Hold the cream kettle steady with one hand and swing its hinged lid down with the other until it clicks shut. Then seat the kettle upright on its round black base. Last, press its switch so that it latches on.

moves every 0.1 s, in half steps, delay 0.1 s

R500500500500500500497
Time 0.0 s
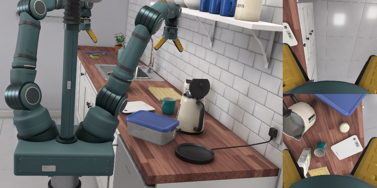C517 R546578690500600500402500483087e517536611 L437579700500600500402500482087e395538627

R501504498502502501500
R505510494505504504494
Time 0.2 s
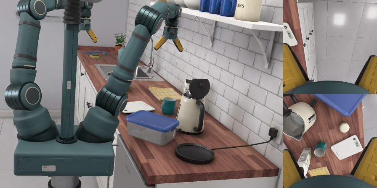C517 R546578690500600501401500483087e517536611 L437579700500600500402500482087e395538627

R509520487509508505500
R514532480515514507496
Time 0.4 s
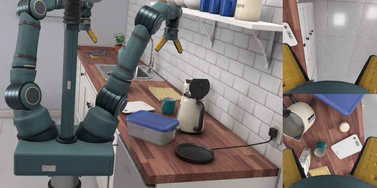C517 R547580689498600504401498486082e516536609 L437579700500600500402500482087e395538627

R516542475521520510500
R522548471525524511497
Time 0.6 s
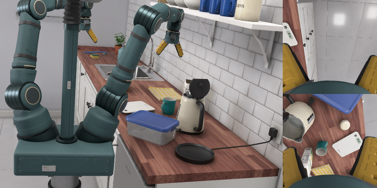C517 R548583687496600509401497490079e516536607 L437579700500600500402500482087e395538627

R523550470526528509500
R523550470525530508496
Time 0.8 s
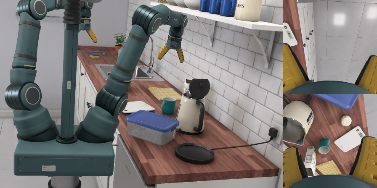C517 R551590683493598521400492502077e514535599 L437579700500600500402500482087e395538627

R522548474523530504500
R522546477521530503496
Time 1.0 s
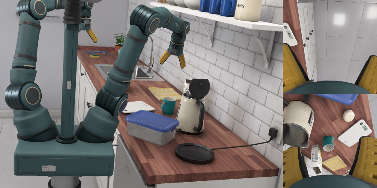C517 R553594681493596528401490510074e513535597 L437579700500600500402500482087e395538627

R522544477523532501500
R522542477521534500497
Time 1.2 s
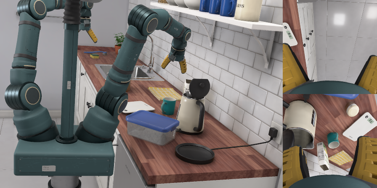C517 R556600678497592538403488523071e510535592 L437579700500600500402500482087e395538627

R521540478520534498500
R521540481518534497495
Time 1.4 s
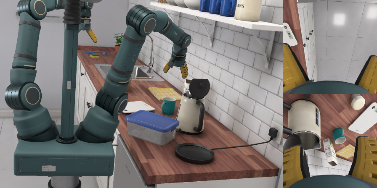C517 R558604675503589545407486534069e509535589 L437579700500600500402500482087e395538627

R523542483517534496500
R523540483518534494496
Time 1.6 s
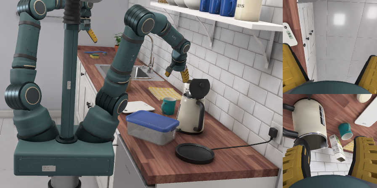C517 R561608674510586550412485544065e507535588 L437579700500600500402500482087e395538627

R523540483516536493500
R523540483514536493495
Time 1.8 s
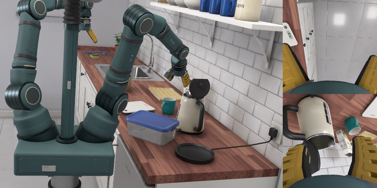C517 R563613672518583553418483554062e506535587 L437579700500600500402500482087e395538627

R524540487512536492500
R526540488511536491495
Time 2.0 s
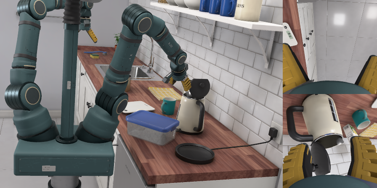C517 R566617670528580554425483564058e505534589 L437579700500600500402500482087e395538627

R525538490506534490500
R523534491503532490500
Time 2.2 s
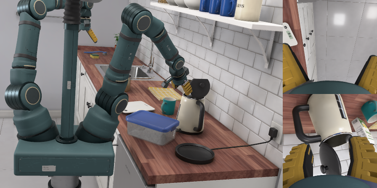C517 R569621669537577552433483572055e504533593 L437579700500600500402500482087e395538627

R522534493502530491495
R521528494499526492500
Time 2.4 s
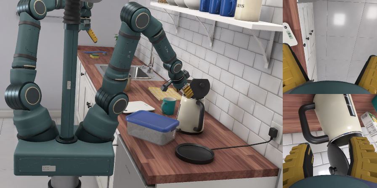C517 R571624668545575548441485579051e503532600 L437579700500600500402500482087e395538627

R520524496499524492500
R517522496499524492495e489500565
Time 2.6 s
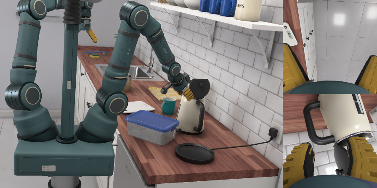C517 R573627668552574544448487584051e501532608 L437579700500600500402500482087e395538627

R515522497497522492500e492502562
R518522497494522492500e495504561
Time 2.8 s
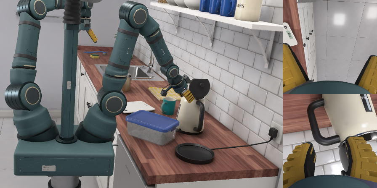C517 R575629668557572538455489588048e501532614 L437579700500600500402500482087e395538627

R518520500494522492500e499506557
R517520501494522492500e501510554
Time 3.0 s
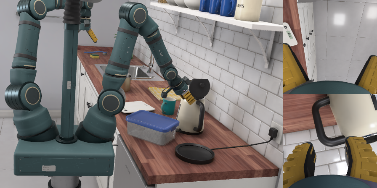C517 R577631667562572532462492592048e501533620 L437579700500600500402500482087e395538627

R518520500491524492500e506512555
R516518500492520494500
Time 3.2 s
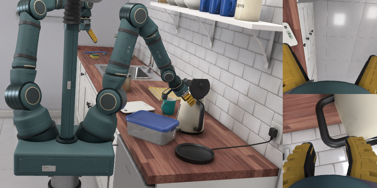C517 R579634667567571524470496595048e501534626 L437579700500600500402500482087e395538627

R512512502494514495500
R504506501497508497500e507504514
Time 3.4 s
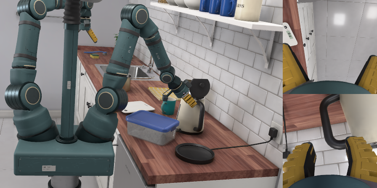C517 R580635668569570519475499597048e502535629 L437579700500600500402500482087e395538627

R500502500
hold
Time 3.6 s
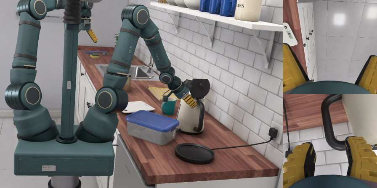C517 R580635668570569517476500597048e503535630 L437579700500600500402500482087e395538627

hold
R502502501
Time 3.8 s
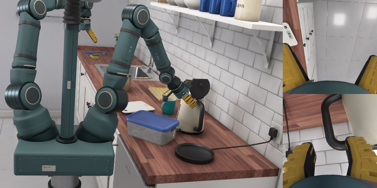C517 R580635667570570517476500597048e503535629 L437579700500600500402500482087e395538627

R507508501
R516514503
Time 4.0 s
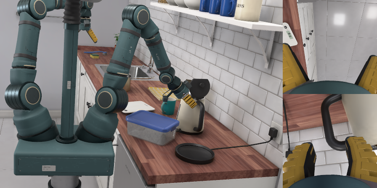C517 R580636668570570517476500597048e505535629 L437579700500600500402500482087e395538627

R530528505500502500500
R540538505
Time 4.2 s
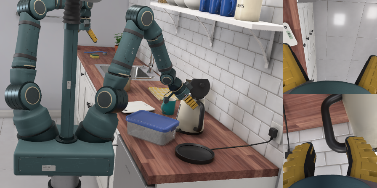C517 R583638668570569517477500597048e514537624 L437579700500600500402500482087e395538627

R543542505e640552422
R540540508e608554450
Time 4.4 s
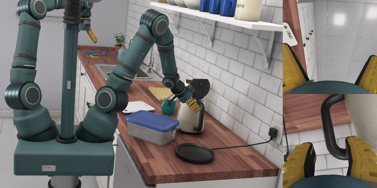C517 R588643668570570516477500597048e530542615 L438579700500600500402500482087e395538627

R531536510e576546478
R528530508e551534493
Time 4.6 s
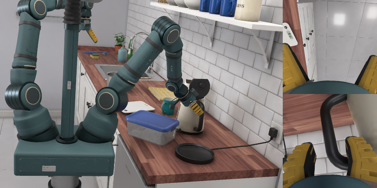C517 R591647670570570516477500597048e538547612 L437579700500600500402500482087e395538627

R526526504e536526501
R523524504e526522506
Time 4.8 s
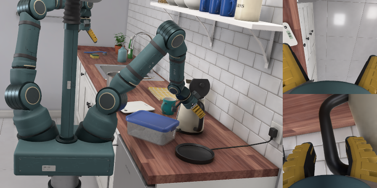C517 R594649670570570517477500597048e541549612 L437579700500600500402500482087e395538627

R517516504e518514507
R510510503e510510506
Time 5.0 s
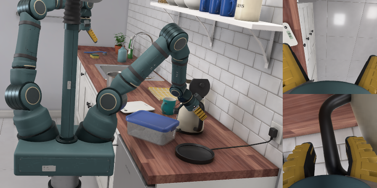C517 R596652671570570517477500597048e545552613 L437579700500600500402500482087e395538627

R504504501e505504504
Re500502503
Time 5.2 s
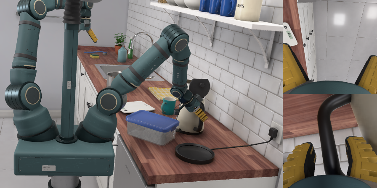C517 R597653671570570517477500597048e545552613 L437579700500600500402500482087e395538627

hold
R500500500500502500460
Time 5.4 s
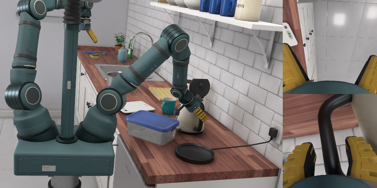C517 R597653671570570517477500597048e545552614 L437579700500600500402500482087e395538627

R500500500500502500460
R500500500500500500460
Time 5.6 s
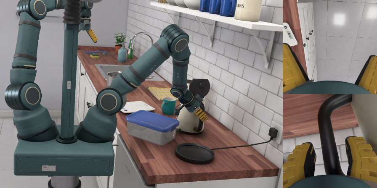C517 R597653671570570516478500598045e545552614 L437579700500600500402500482087e395538627

R500500500500500500460
R500500500500500500475
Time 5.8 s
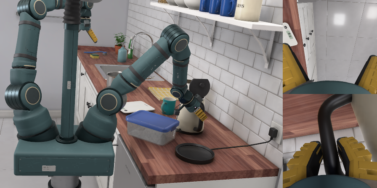C517 R597652671570570516478500597021e545552614 L437579700500600500402500482087e395538627

hold
hold
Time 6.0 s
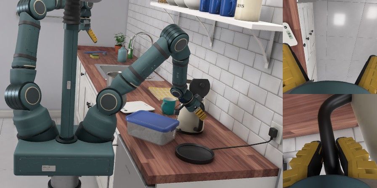C517 R597652671570570516478500598020e545552614 L437579700500600500402500482087e395538627

hold
hold
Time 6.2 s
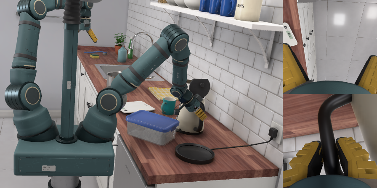C517 R597652671570570516478500598020e545552614 L437579700500600500402500482087e395538627

hold
R501500498504500501500
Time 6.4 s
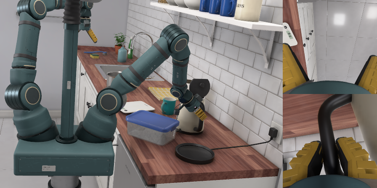C517 R597652671570570516478501598020e545552614 L437579700500600500402500482087e395538627

R501498498509500502500
R502494501513502503500e487490500
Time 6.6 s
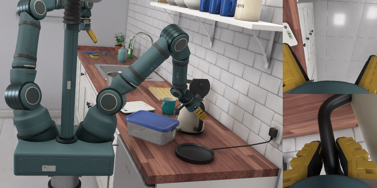C517 R597652671570570517478499597020e545552613 L437579700500600500402500482087e395538627

R502488501519504506500
R502482504522504505500e473480504
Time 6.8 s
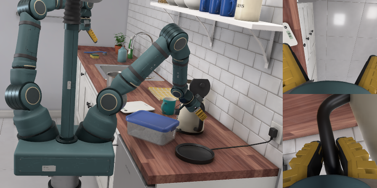C517 R597652671568570519479494598021e543551614 L438579700500600500402500482087e395539627

R503474505520504504500e471478507
R508466509517504501500e468476510
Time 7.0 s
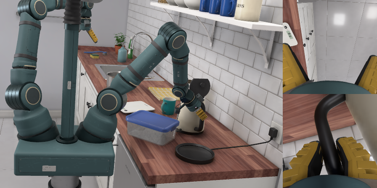C517 R597650671568570522480489597023e541549615 L438579700500600500402500482087e395538627

R512462513514502502500
R511464515
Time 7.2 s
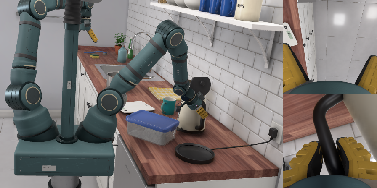C517 R599648672568570522481488598023e540548615 L438579700500600500402500482087e395538627

R506464508513500503500
hold
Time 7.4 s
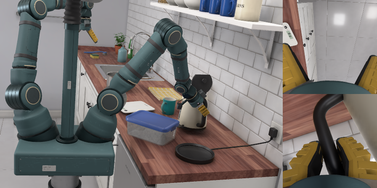C517 R600645673567570523481486597023e536546616 L438579700500600500402500482087e395538627

R499484504514500502500
hold
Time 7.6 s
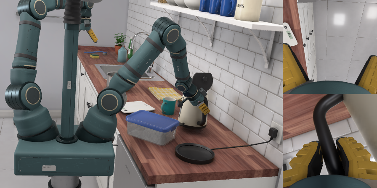C517 R600644673568570524481485597022e536546616 L438579700500600500402500482087e395538627

hold
R497484503512498502500
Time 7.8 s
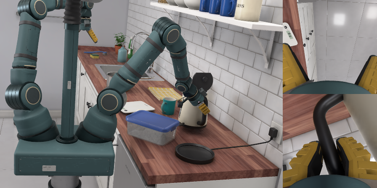C517 R600644673567570524481485597022e536546616 L438579700500600500402500482087e395538627

R498474506513494503500
R497462510513488503500
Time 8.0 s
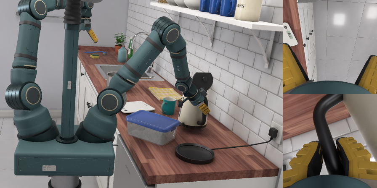C517 R600643673567570526479483596022e534544616 L438579700500600500402500482087e395538627

R494450513509484502500 L498500499500500500493
R493438518509478502500 L504500498501502498500
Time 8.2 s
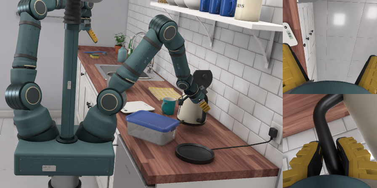C517 R599639674565570530474483595022e530542617 L438579700500600500402500482087e395538627

R493428523509472502500 L511502496504504498486
R494426526509470502500 L521502494507510495500
